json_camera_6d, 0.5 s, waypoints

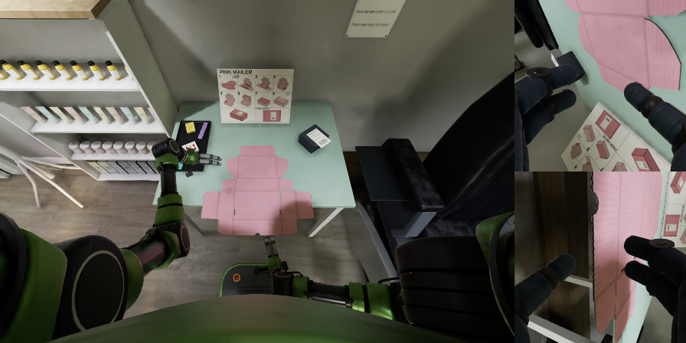R 49 309 867, -19 -53 83, -9 -83 -55, 40, tips 0 -29 146, 12 28 147, -12 28 147. L -193 -42 931, 83 14 53, -55 9 83, 39, tips 0 29 145, 12 -27 146, -12 -27 146. Base. Head 0 60. Camera 936, 0 -50 -87
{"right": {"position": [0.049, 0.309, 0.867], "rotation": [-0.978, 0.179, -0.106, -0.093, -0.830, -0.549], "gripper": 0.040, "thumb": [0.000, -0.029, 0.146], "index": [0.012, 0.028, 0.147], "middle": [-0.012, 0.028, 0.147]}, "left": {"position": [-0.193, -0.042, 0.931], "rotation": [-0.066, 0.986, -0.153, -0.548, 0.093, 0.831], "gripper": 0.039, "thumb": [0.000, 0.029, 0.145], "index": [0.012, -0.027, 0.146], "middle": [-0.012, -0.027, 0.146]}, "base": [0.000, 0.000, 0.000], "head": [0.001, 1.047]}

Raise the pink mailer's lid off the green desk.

{"right": {"position": [0.049, 0.295, 0.905], "rotation": [-0.977, 0.188, -0.104, -0.077, -0.759, -0.647], "gripper": 0.023, "thumb": [0.000, -0.020, 0.146], "index": [0.012, 0.018, 0.147], "middle": [-0.012, 0.018, 0.147]}, "left": {"position": [-0.193, -0.041, 0.933], "rotation": [-0.065, 0.985, -0.160, -0.548, 0.099, 0.831], "gripper": 0.040, "thumb": [0.000, 0.029, 0.145], "index": [0.012, -0.028, 0.147], "middle": [-0.012, -0.028, 0.147]}, "base": [0.000, 0.000, 0.000], "head": [0.002, 1.047]}
